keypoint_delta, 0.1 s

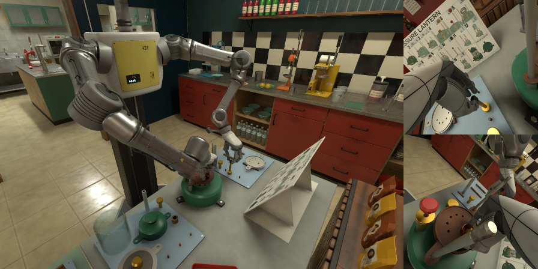R 17 574 667, 0 100 0, 46 0 89, 17, tips 15 28 135, 16 75 136, 7 47 80, -11 43 71. L 152 594 806, -2 100 0, -74 -1 67, 15, tips 16 -34 134, 26 -64 135, 6 -66 135, -11 -47 60. Base. Camera 700, 0 48 88, 100 0 0

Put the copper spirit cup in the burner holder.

R500501500508499514492499485t501512496i501488496m500500496r500500497 L501466503486500514514501488t498509501i500489500m500491500r500502506 B500500500
